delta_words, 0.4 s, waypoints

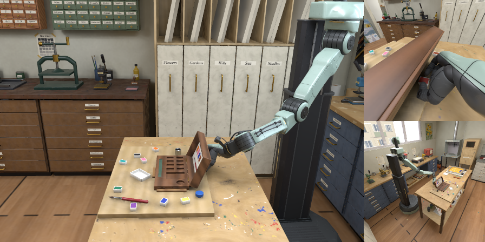R 91 680 1218, -59 80 -9, -16 0 99, 13, tips 22 34 129, 23 79 130, 8 52 90, -14 49 80. Base. Camera 713, 0 35 94, 100 -1 0

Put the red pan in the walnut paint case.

R left 3 down 3 tipaway 0 close 8t500505500i501493500m500500501r500500500 B500500500
